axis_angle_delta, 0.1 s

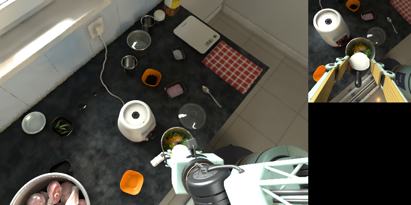R 523 -84 217, 0 -33 -94, -100 -1 0, 72. Base. Camera 654 7 966, -5 -36 -93, -100 3 4

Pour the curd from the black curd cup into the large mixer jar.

position: 0.0 -0.5 0.0; rotation: 1.00 0.01 0.00 7.5; gripper: 6.5
base: 0.0 0.0 0.0
